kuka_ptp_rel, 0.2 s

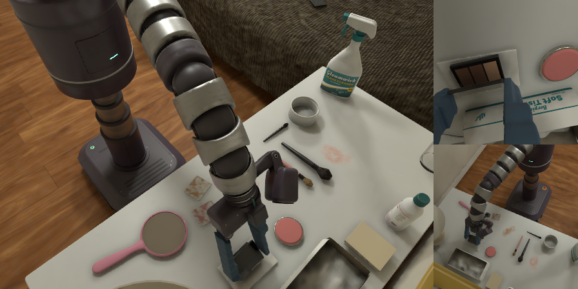R joints -22 34 17 0 -164 -19 165, 849 -37 52, 39 3 -92, 2 100 4, 72. Torso joints 270. Camera 947 -254 745, -44 39 -81, 66 75 0

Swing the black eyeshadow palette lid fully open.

PTP_REL {A1 0.06, A2 0.30, A3 -0.06, A4 -0.57, A5 -0.04, A6 -0.64, A7 0.66}
GRIP(66.6)
SET_torso({t1 -1.0})
